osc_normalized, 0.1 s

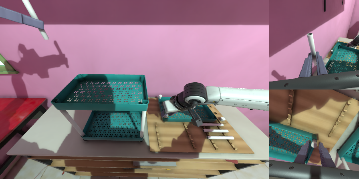R 468 -185 71, 34 6 -94, -16 99 1, 36. L 522 317 496, 57 -71 -42, -78 -63 0, 13. Base. Head 0 40. Camera 155 0 518, 77 0 -64, 0 -100 0

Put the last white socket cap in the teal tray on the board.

[0.000, -0.031, 0.069, 0.000, 0.001, -0.028, 0.44, 0.000, 0.000, 0.000, 0.000, 0.000, 0.000, 1.00, 0.000, 0.000, 0.000, 0.000, 0.000]
